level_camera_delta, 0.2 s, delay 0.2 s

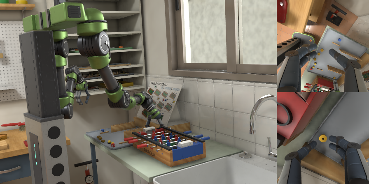R 71 536 1980, 0 100 0, -95 0 30, 32, tips 0 -25 145, 12 24 147, -12 23 147. L -411 338 2158, 0 100 0, 65 0 76, 32, tips 0 25 145, 12 -24 147, -12 -24 147. Base. Camera 589, -1 13 99, 100 7 0

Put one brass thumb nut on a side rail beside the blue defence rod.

R501527499500500500499t500500500i500500500m500500500 L500500500500500500499t500500500i500500500m500500500 B500500500
